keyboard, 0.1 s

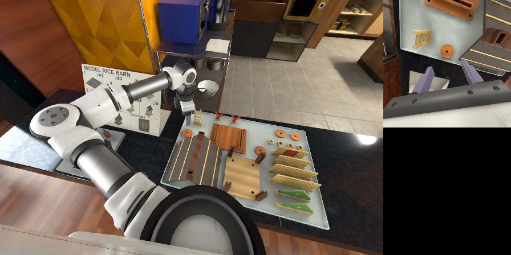R -25 510 458, 0 100 0, 25 0 -97, 66. Base. Head 8 52. Camera 649, 0 79 61, 100 0 0

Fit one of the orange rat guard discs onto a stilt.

> a1 f5
